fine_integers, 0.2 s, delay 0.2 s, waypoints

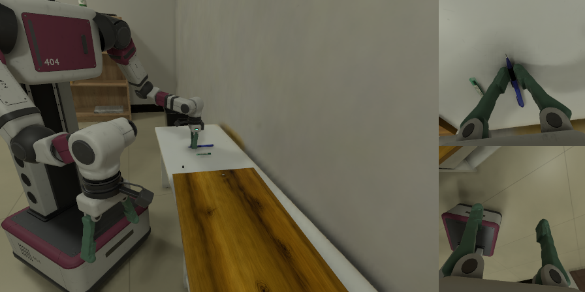R 468 -211 119, 0 0 -100, 0 -100 0, 100. L 271 453 15, 0 0 -100, -70 72 0, 9. Camera 798 -448 510, -36 83 -43, 90 43 7
46753,-21118,11938,-31386,-40,3,10000,27072,45318,1488,-11794,29098,25,920

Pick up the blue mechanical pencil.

50541,-16713,14789,-30220,-650,-390,6000,28761,44641,5821,-10084,29584,-434,111
